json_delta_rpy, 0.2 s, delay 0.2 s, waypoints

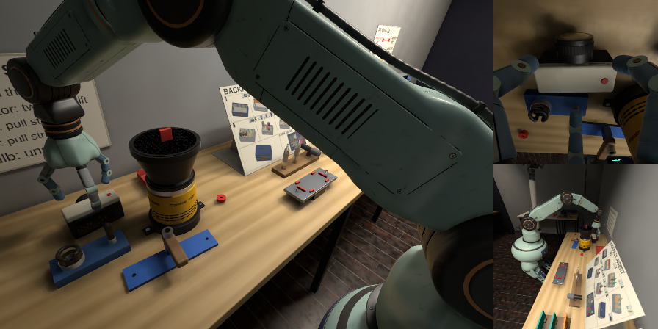R 576 249 913, 1 1 -100, -46 -89 -1, 92, tips 0 -54 147, 47 27 146, -47 27 146. Base. Camera 35 284 1278, 59 -60 -53, -68 -73 7

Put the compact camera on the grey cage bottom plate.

{"arm": {"position": {"x": 0.2, "y": 0.8, "z": -19.4}, "rotation": {"roll": 0.0, "pitch": 0.0, "yaw": 1.4}, "thumb": {"thumb_x": 0.0, "thumb_y": 0.2, "thumb_z": 0.0}, "index": {"index_x": 0.3, "index_y": 0.1, "index_z": 0.0}, "middle": {"middle_x": -0.2, "middle_y": 0.2, "middle_z": 0.0}}, "base": {"forward": -0.7, "left": -0.2, "turn_left": 0.0}}
